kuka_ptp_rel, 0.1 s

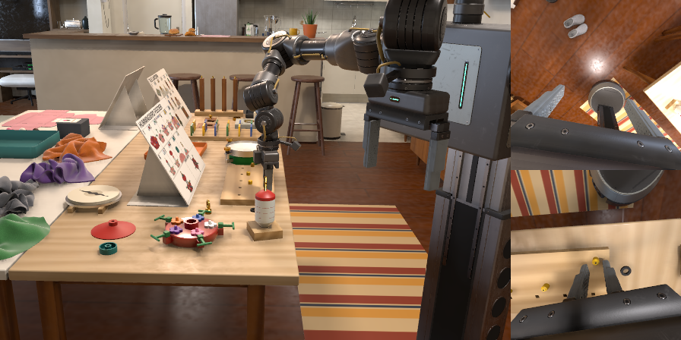R joints 69 85 -105 127 -61 -22 149, 271 -470 58, 0 0 -100, 39 92 0, 25. L joints 125 33 -113 96 -85 27 149, 544 295 369, 0 0 -100, 0 -100 0, 110. Torso joints 791. Base. Camera 1104 793 597, -50 -81 -31, -85 52 2

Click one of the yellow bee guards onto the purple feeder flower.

R: PTP_REL {A1 -0.44, A2 -0.23, A3 -0.23, A4 -0.25, A5 0.63, A6 -0.32, A7 -0.22}
